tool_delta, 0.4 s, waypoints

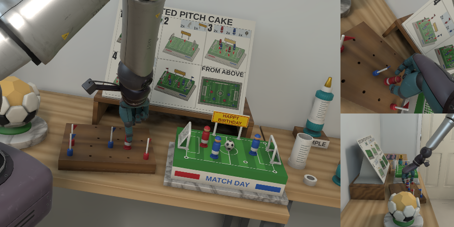R -40 467 899, 13 99 2, -15 0 99, 15, tips 15 26 125, 16 69 126, 6 44 74, -10 40 66, -21 39 60. Camera 540, 6 40 91, 99 -15 0

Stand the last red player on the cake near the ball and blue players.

R501500506500500500488t500508500i500491500m500500499r500501499l500500500
